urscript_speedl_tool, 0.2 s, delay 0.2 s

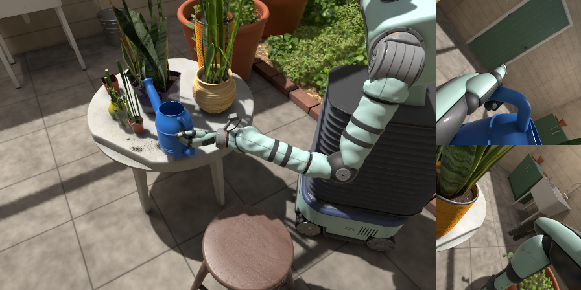R 167 405 1372, 0 100 0, -97 0 25, 81, tips 13 -10 103, 18 89 104, 3 90 105. L -118 618 681, -75 -21 62, 66 -19 73, 0, tips 46 -84 66, 18 -43 70, 4 -43 63. Camera 1366, -1 72 69, 100 1 0

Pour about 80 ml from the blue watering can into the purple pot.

speedl(in_tool([0.001, -0.001, -0.001, 0.00, 0.00, 0.00]), a=5) # right
rq_move(0) # right
set_thumb([0.000, 0.000, 0.000]) # right
set_index([0.000, 0.000, 0.000]) # right
set_middle([0.000, 0.000, 0.000]) # right
speedl(in_tool([0.047, -0.001, -0.007, 0.00, -0.21, 0.08]), a=5) # left
rq_move(255) # left
set_thumb([0.000, 0.000, 0.000]) # left
set_index([0.000, 0.000, 0.000]) # left
set_middle([0.000, -0.001, -0.012]) # left
